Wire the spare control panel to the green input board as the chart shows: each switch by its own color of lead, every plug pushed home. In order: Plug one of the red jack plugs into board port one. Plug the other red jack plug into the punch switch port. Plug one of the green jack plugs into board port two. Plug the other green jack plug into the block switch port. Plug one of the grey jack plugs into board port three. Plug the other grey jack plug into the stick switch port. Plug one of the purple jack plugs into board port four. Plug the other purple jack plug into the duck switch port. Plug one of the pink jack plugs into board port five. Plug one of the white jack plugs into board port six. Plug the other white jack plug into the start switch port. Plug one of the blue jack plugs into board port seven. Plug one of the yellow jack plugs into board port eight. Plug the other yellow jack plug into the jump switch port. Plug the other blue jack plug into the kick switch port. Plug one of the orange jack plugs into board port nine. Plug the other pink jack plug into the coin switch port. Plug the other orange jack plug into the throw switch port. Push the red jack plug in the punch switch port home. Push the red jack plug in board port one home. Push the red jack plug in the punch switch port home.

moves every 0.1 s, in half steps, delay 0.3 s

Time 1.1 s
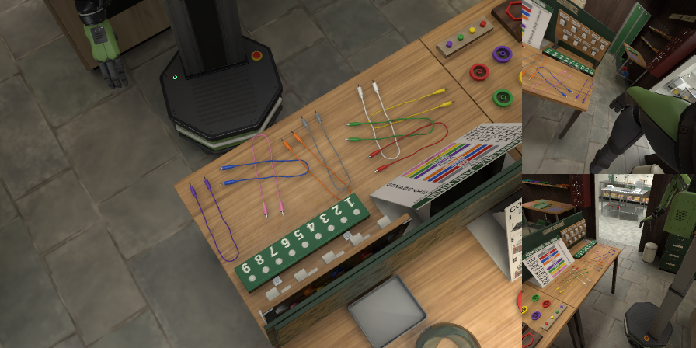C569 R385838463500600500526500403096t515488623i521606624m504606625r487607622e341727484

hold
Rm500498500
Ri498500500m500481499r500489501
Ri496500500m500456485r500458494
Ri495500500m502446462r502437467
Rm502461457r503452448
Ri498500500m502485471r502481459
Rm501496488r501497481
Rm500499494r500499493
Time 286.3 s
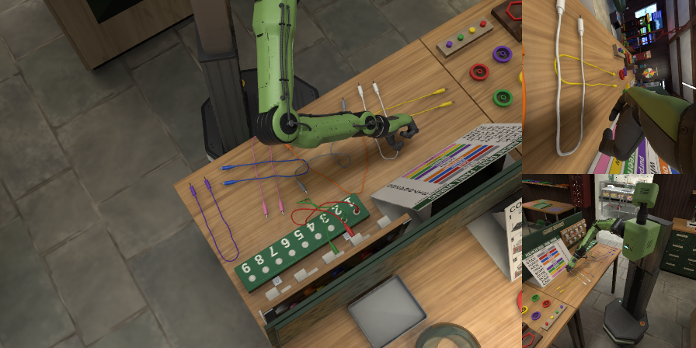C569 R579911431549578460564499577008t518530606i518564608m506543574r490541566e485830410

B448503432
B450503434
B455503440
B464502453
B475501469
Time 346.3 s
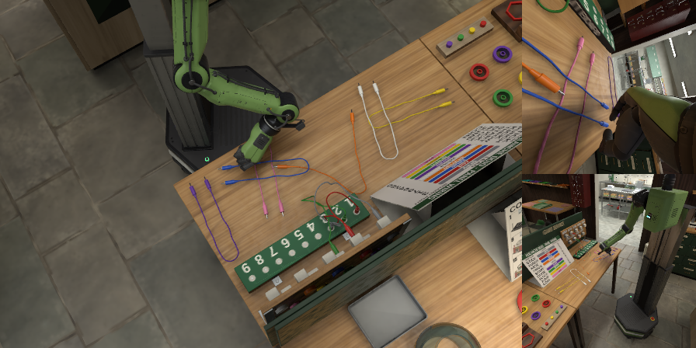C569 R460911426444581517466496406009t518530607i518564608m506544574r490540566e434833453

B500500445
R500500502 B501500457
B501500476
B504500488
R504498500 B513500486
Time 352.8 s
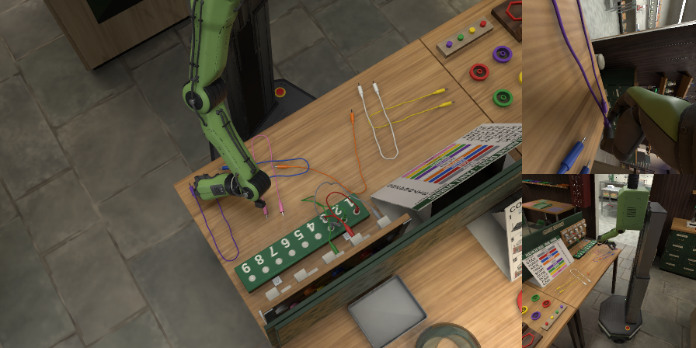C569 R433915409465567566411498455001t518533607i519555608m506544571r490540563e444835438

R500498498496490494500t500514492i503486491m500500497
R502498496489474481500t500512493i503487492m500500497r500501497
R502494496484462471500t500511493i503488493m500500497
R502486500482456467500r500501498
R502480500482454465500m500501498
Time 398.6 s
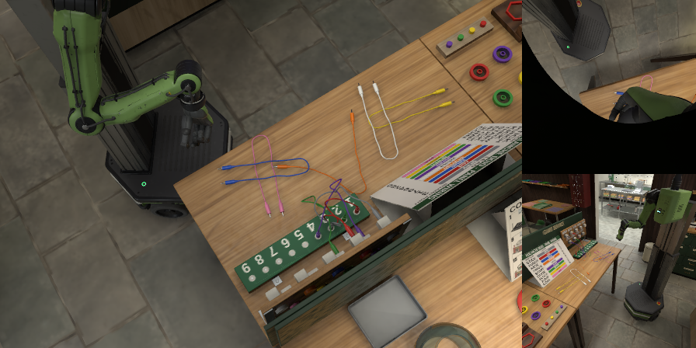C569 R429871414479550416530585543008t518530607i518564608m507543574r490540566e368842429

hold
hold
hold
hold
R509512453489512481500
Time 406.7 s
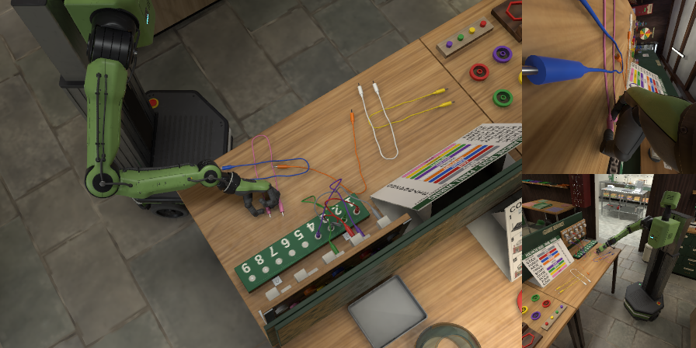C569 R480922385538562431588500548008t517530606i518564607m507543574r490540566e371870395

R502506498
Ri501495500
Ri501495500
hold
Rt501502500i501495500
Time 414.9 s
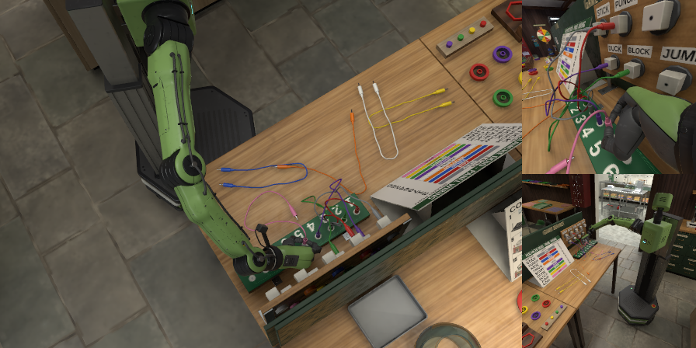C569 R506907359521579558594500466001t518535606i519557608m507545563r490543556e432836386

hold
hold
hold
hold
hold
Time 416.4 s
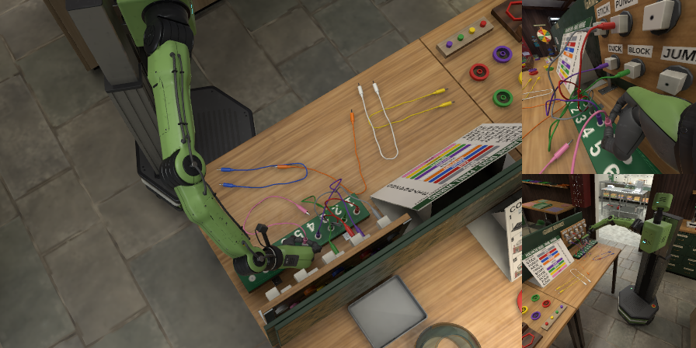C569 R506907359521578558594500466001t518535606i519557608m507545564r490543557e432836386

R500504500508508493500
R500508498513514487500
R500510498511512489500
R500510500504508496500
R500510500500504500500
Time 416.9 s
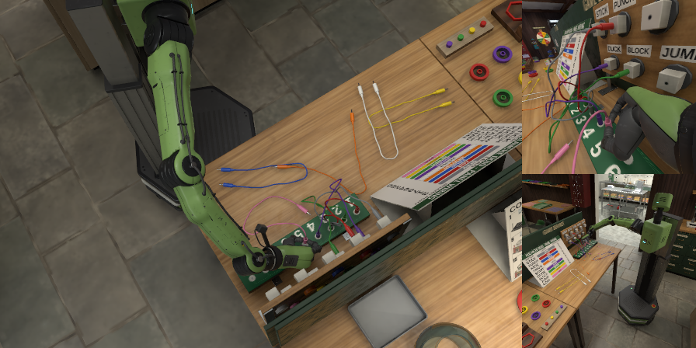C569 R506908359524577560593499464001t518535606i519557608m507545564r490543557e431837386

R500510502500504500500
R500508500500504500500
R500508500t500505498
R500508502500502500500
hold
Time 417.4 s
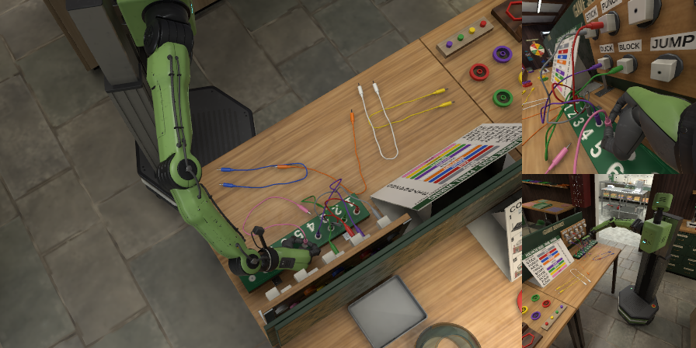C569 R506910359532572561590496457001t518535606i519557608m507545564r490543557e428842387

Ri500495497
Rt500507497i500494497m500500499r500500499
Rt500509496i501492496
R500506498500502500500t501515492i503487492m500500501r500500501
R498510498500504500500t502521487i504482487m500500501r500500501
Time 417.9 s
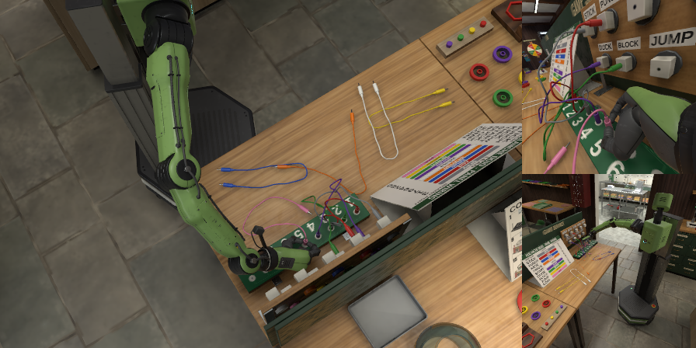C569 R506911359533572561590496456001t518535606i518557608m507545564r490543557e428843387

R498510502
R500508504i504481487m500500499r500500499
R502510502500502500500
R504510500500504500500
R502512500
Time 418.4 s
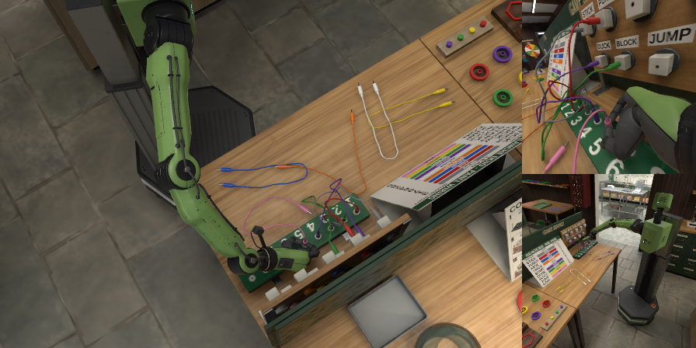C569 R506912359534572560589496454001t518535606i519557608m507545564r490543557e427843387

R500512500500502500500
R500512502
R502510502502502500500
R502508502
R502510502500502500500
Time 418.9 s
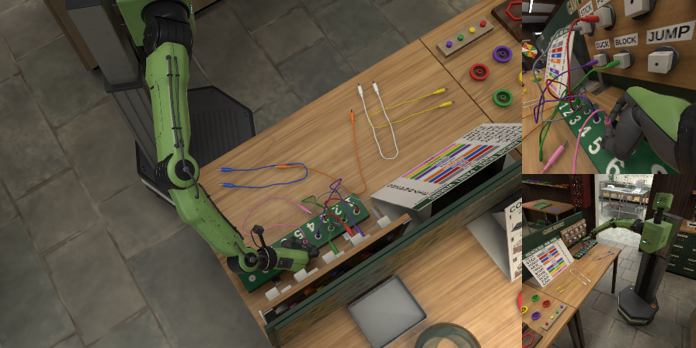C569 R506913359535572559588496452001t518535606i519557608m507545563r490543556e427844387

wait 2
Rt501516491i502485491
R502508502t500506497i500495497
Rt500499500i500501500
Rt499498500i499502500
Rt500497501i500504501
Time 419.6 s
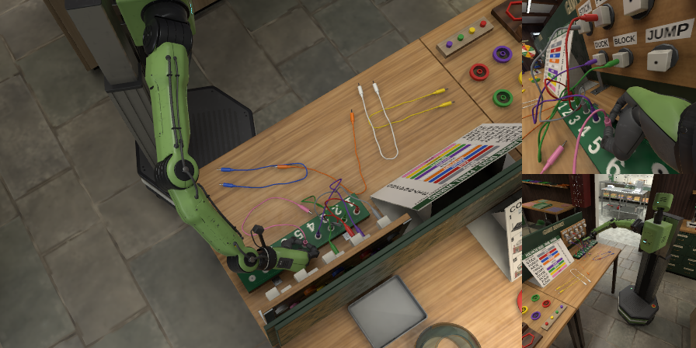C569 R506914359536572559587496451001t519535606i520557608m507545563r490543556e427845387

R500500502t500496500i500505500
Rt500496500
R498498502500500500500t500499500i500503500m500499502r500499502
R500498500i499502500m500499506r500499505
Rr500498506
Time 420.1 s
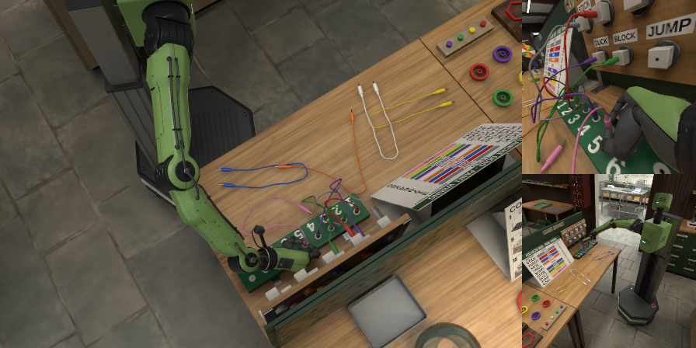C569 R506915359536572559587496451007t518531606i519561608m507545563r490543556e426845387

R493494492500498500500i499500500m500500506r500498506
R477488479t499500500m500500506r500499505
R454480471504494500500
R432470468508490501500
R421460481514482501500
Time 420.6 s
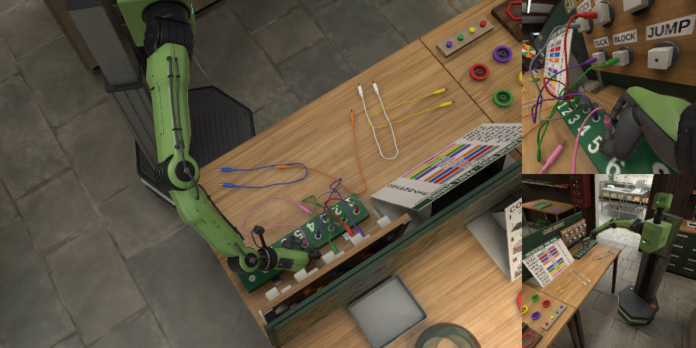C569 R506914359536572559588496452009t518530606i518564607m507544569r490540562e427845387

R420448505520474499500
R428444533524466496500
R444448558524458494500
R463466575517452487500
R483488581506450476500
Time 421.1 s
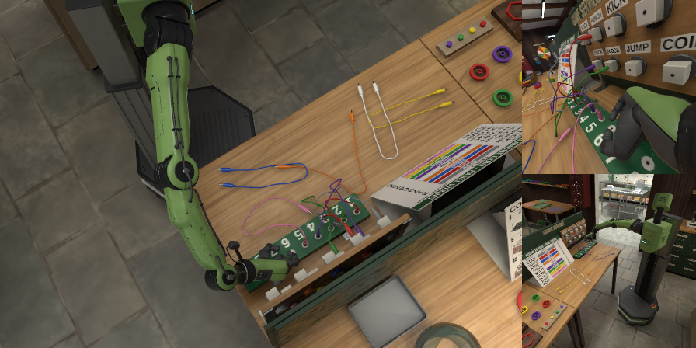C569 R489905354528566570593500463009t517530606i518564608m507544574r490540566e426845387

R499498582498450466500
R509498582493452460500
R515490577491452458500
R521478575491454458500
R523470571493454458500
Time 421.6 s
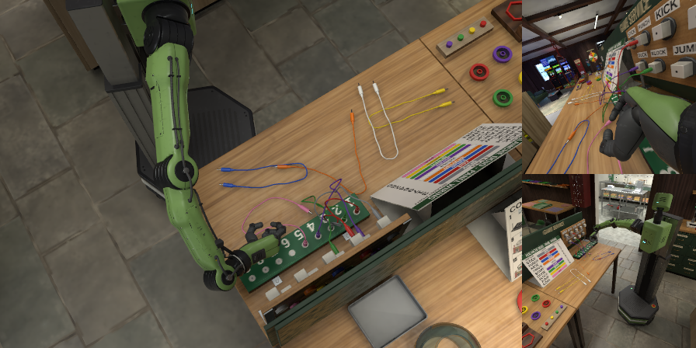C569 R480898374504557582598482508009t517530606i518564608m507544574r490540566e426844387

R522466569493454458500
R520464567493456458500
R520462563493456458500
R518462561493456456500
R518462559493456456500
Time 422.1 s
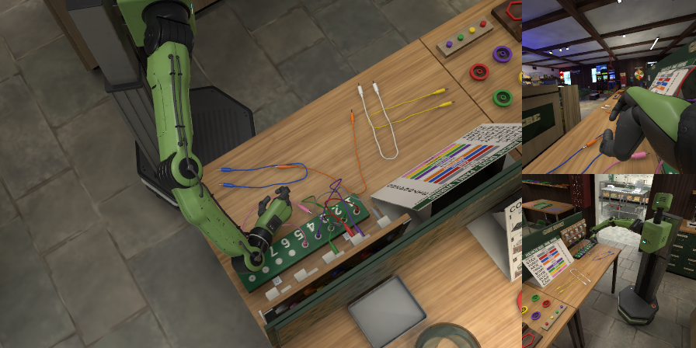C569 R485893391494564577576453545009t517530606i518564608m507544574r490540566e430839386

R520460557493456456500
R524458555493458458500
R524458557493456458500
R524458557493456458500
R526460554493456458500
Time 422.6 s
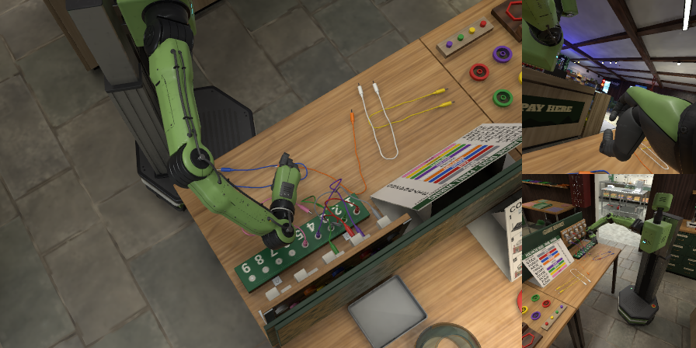C569 R491882408491573568523436573009t517530606i518564608m507544574r490540566e441825386

R526464554493456458500
R526470556495456458500
R528476554495456458500
R532482554495454458500
R534486554495454458500e562440554
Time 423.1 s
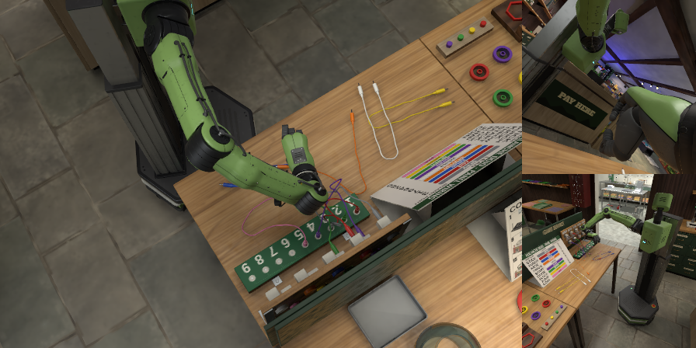C569 R497873421495580560473441576009t517530606i518564608m507544574r490540566e453811391

R536490554495456458500
R536494556497454458500
R527500544498464468500
R513500521499482486500
R504500502500496496500
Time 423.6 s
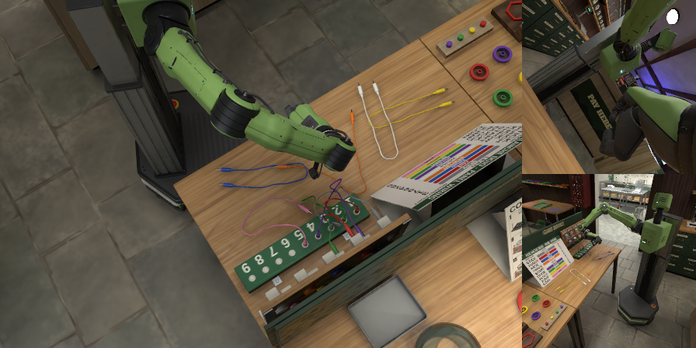C569 R506868435502584555426465557009t517530606i518564608m507544574r490540566e469795404

hold
hold
hold
B501500502
B507500510
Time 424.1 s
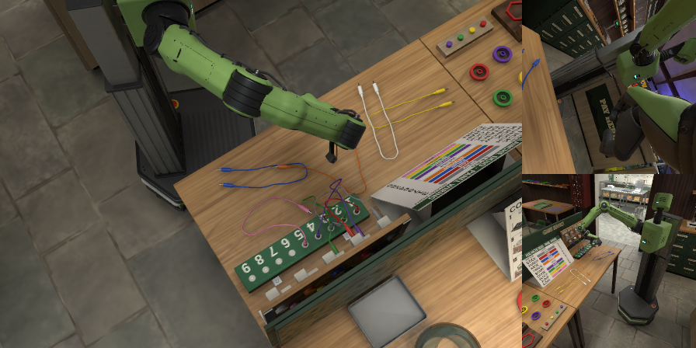C569 R510868441505584554413477543009t517530606i518564608m507544574r490540566e475790412

B518500525
R504502506 B530501539
B540501548
B545501554
B545501556
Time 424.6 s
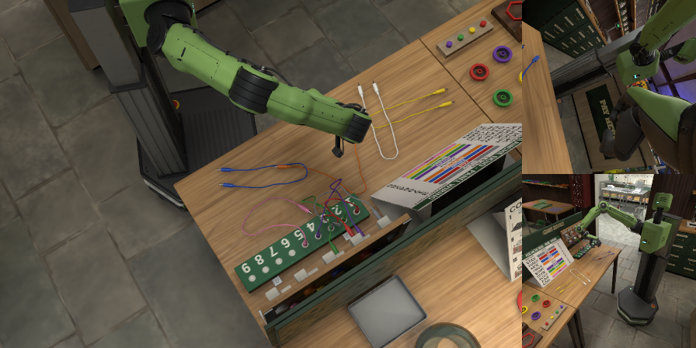C569 R515868446503584555411477539009t517530606i518564608m507544574r490540566e482790416

B540501553
B532501543
B521500528
hold
R493496492
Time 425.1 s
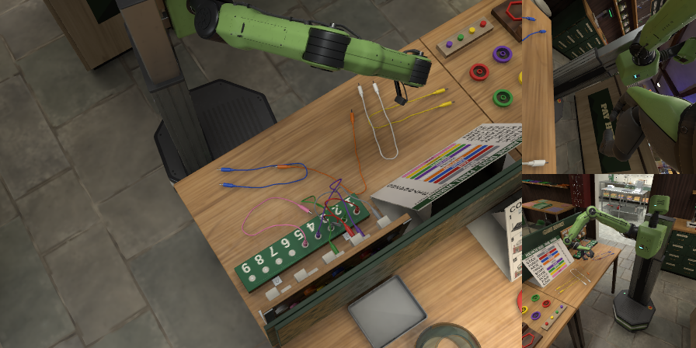C569 R549869479491584554405477520009t517530606i518564608m507544574r490540566e522790441

R493496492
hold
hold
hold
hold
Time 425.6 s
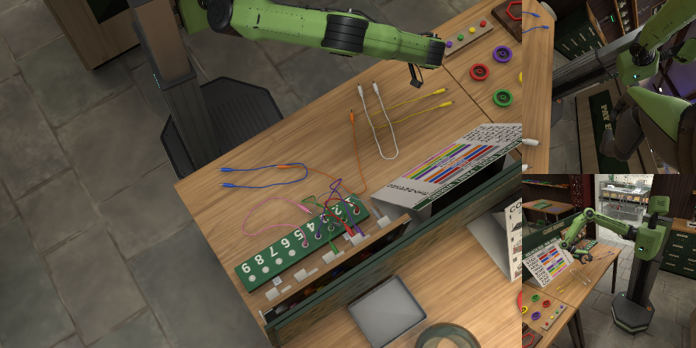C569 R554868486489584554404477516009t517530606i518564608m507544574r490540566e530790448

hold
hold
hold
hold
R500506500e500508500
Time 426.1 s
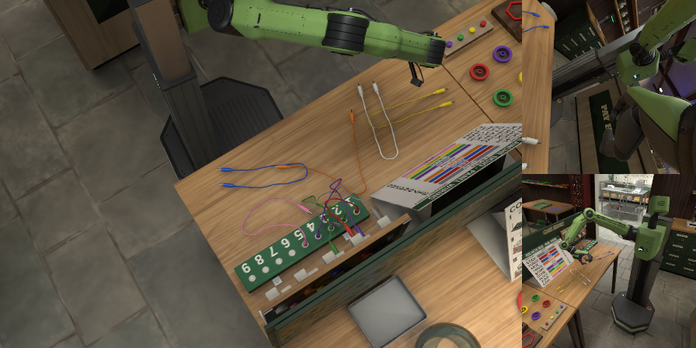C569 R555868487488584553404477515009t517530606i518564608m507544574r490540566e530790448

R498518500e500518500
R500530500e500530500
R500542500e500540500
R500552500e502546502
R500550500e502546502
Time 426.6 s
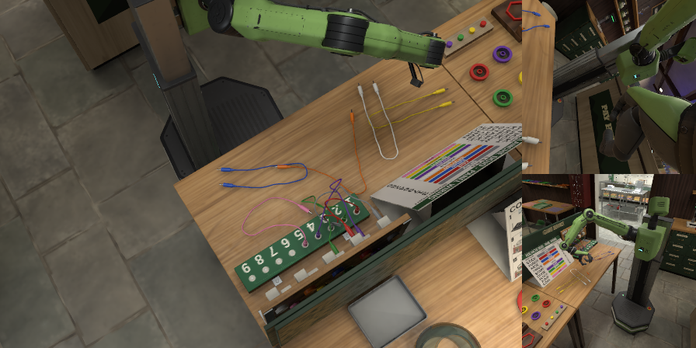C569 R555870487488584553404477515009t517530606i518564608m507544574r490540566e530792448

R500546502e500544500
R500546502e500544500
R500544500e500544500
R500544500e500544500
R500542500e500544500
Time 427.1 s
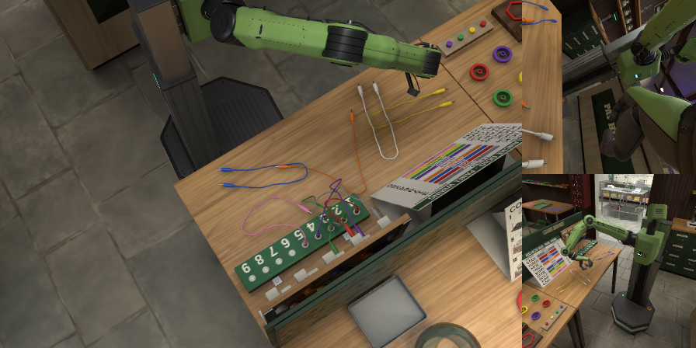C569 R555883487489584553404477515009t517530606i518564608m507544574r490540566e530803448

R500542502e500544500
R500544502e500544500
R500546500e500546500
R500546500e500546500
R500544500e500544500
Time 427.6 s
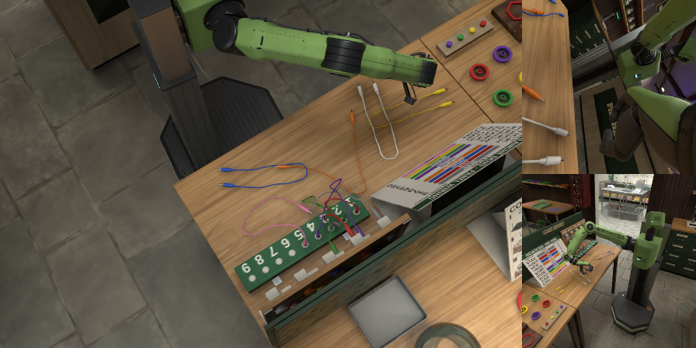C569 R555895487489584553404477515009t517530606i518564608m507544574r490540566e530815448

R500542500e500542500
R500538500e500540500
R500532502e498536498
R500518502e496526498
R500506500
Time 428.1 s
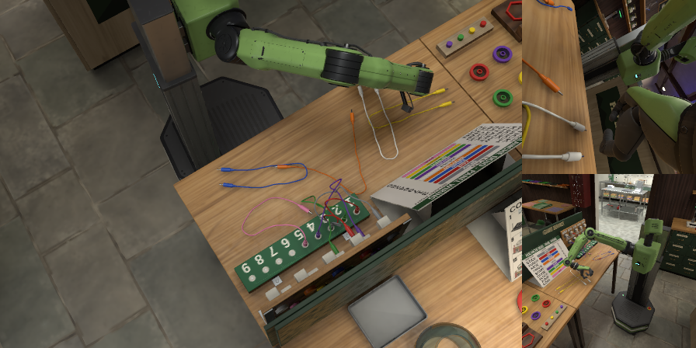C569 R555907487488584553404477515009t517530606i518564608m507544574r490540566e530827448

hold
hold
hold
hold
hold
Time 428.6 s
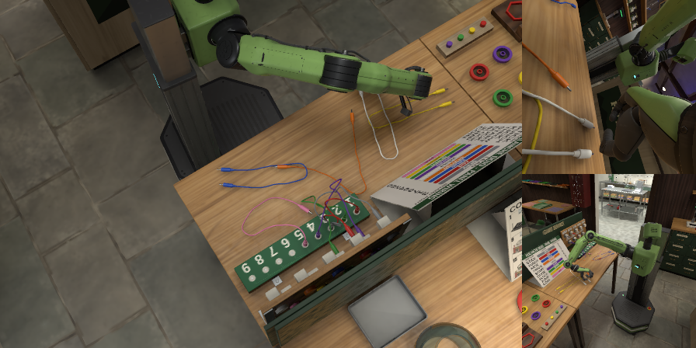C569 R555911487488584553404477515009t517530606i518564608m507544574r490540566e530833448

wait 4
R496504496518496493500
R490510493535490486500
R487516489543490483500
R489520489543490481500
R489524491539492479500
R489528491535494480500
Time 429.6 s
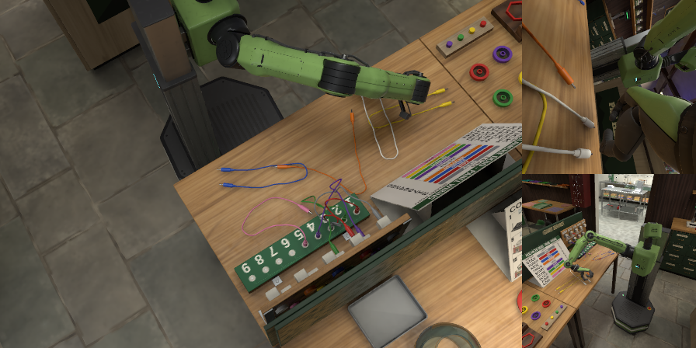C569 R553912487491575566402482507009t517530606i518564608m507544574r490540566e528837442

R494530494521496485500
R498532498505500492500
R500528502498500496500
R500520502496500496500
R500510500
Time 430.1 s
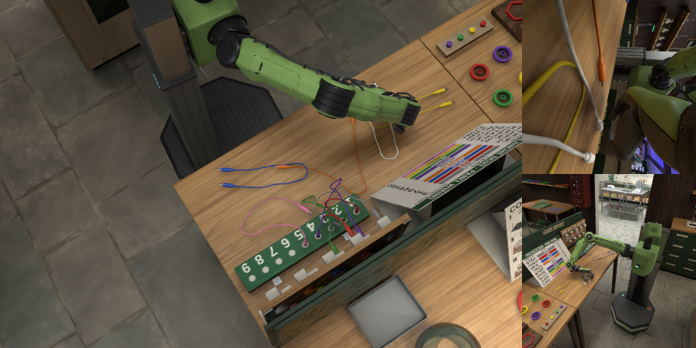C569 R551918485497554584400497499009t517530606i518564608m507544574r490540566e525843435

hold
Rt502500500
hold
R500504500500502500500t502499501
Ri500500501
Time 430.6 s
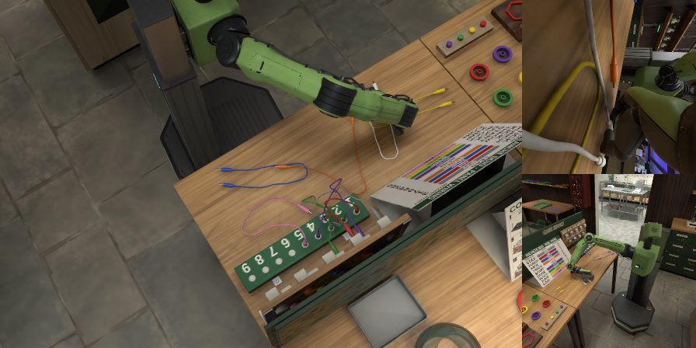C569 R551922485498556583400499499008t516530606i518564607m507544574r490540566e527844437

hold
Rt503499501
Rt502504501i500496501
R502504498t501505500
R504504498i501495500
Ri501494499
hold
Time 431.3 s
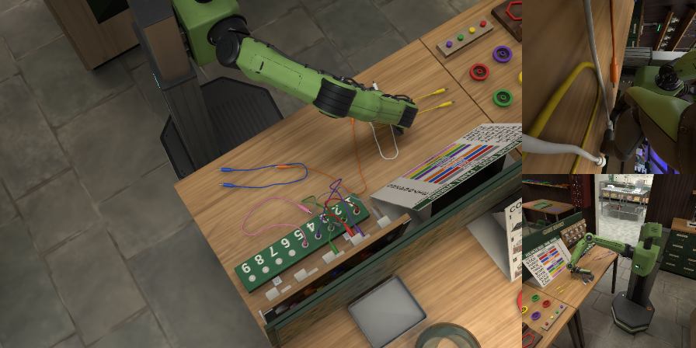C569 R551922485499556583400499499008t516530606i518563608m507544574r490540566e526844436

Rt501501500i501494499
Rt501497500i501494499
Rt501500499i501496498
R504504498t501509495i502489493m500500498r500500498
Rt502517491i504483489m500500497r500500497
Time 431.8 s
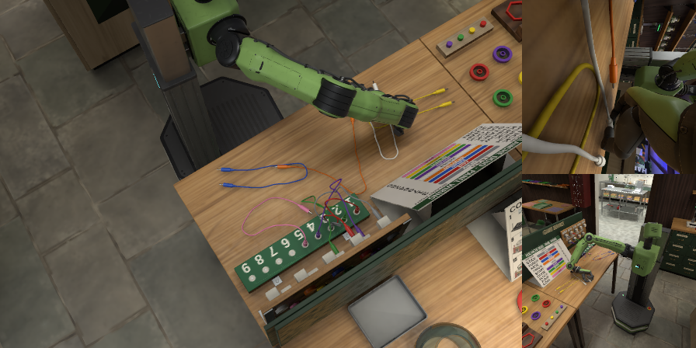C569 R551921485499556583400499499002t517535606i518561609m507544574r490540566e526844436

R502502498t502518490i504482488m500500497
Ri504481488m500500497r500500497
R502498500t502518489m500500497r500500497
R502490500500500502500m500500497
R500476500502498504500i504481487m500500497r500501497
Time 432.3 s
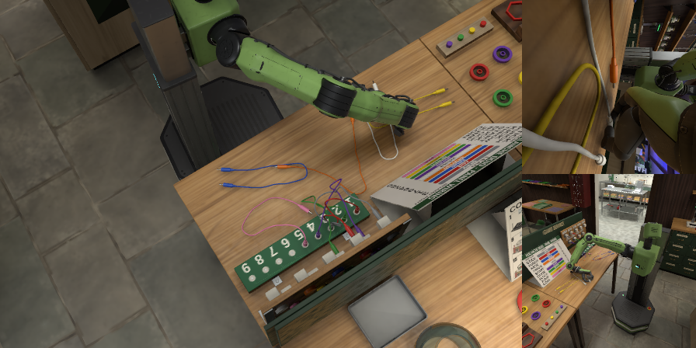C569 R552921485499556583400499499000t518536605i518558608m507544571r490540563e526844436

R500454500504498506500t502514492i503484490m500500497
R500440500504498506500t501510495i502488493m500500497r500501497
R498458500t501507496i502490494m500500497
R498486500502500502500r500501498e496496496
Rm500501498
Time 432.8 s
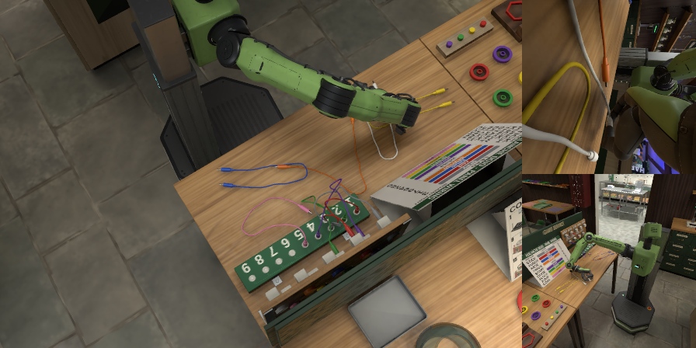C569 R552916485497554584400497499000t518536606i518558609m507544566r490541558e525843435

Rt501508496r500501499
hold
Rr500501500
hold
hold
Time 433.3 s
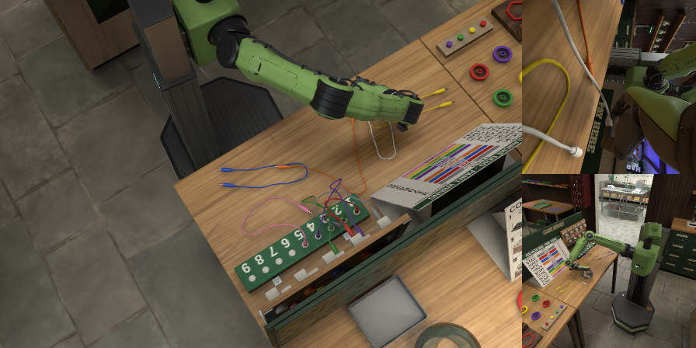C569 R552911485496553585400495498001t518535606i519558608m507545562r490543556e524841434

hold
R502480498485510515500t501506497i501492495
R506460496470520530500i501493496
R508452493462524535500t500505498i501494496
R508454493462526533500t500504498i501495497
R510454493462528533500
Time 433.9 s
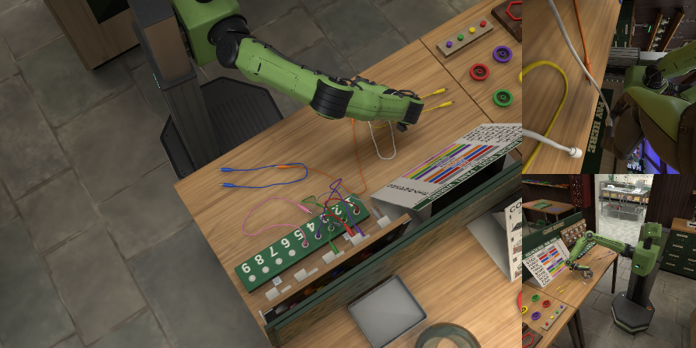C569 R552910484496556583400490501001t518535606i519558608m507545562r490543556e524841434

R509452491460530533500
R509450491460530533500i501496497
R510450493460532531500t500503499
R510450493462534531500
R510450493462536531500i500496498m500500501
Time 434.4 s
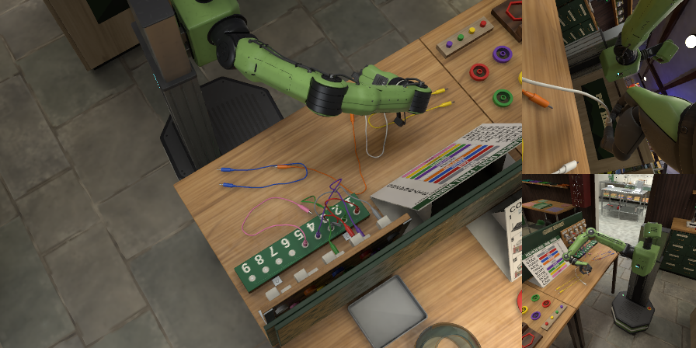C569 R555898481492580560412467533001t518535606i519558608m507545562r490543556e520835434

R510450493462538531500
R508450493464540532500t500504498
R506450494466542532500t500503498
R504450496466542534500t500504498
R502450498468542534500t500505498i501495497
